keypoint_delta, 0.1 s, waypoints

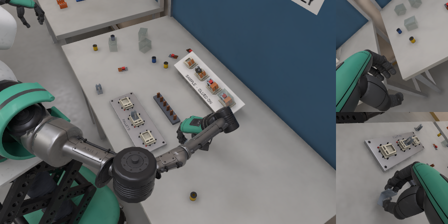R 89 791 506, 0 100 0, -84 0 54, 17, tips 15 30 124, 24 61 126, 6 62 125, -10 41 59, -21 41 54. L -589 661 1050, 0 100 1, -83 1 -56, 39, tips 15 -20 124, 21 -74 125, 4 -74 125, -12 -75 122, -28 -77 109. Base. Camera 846, 2 77 63, 100 -2 0

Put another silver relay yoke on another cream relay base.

R415480530481501501512501497t501507498i499497499m501496499r500500501l500500500 L499499500497501497504501502t500500500i500500500m500499500r500500500l500500500 B500500500
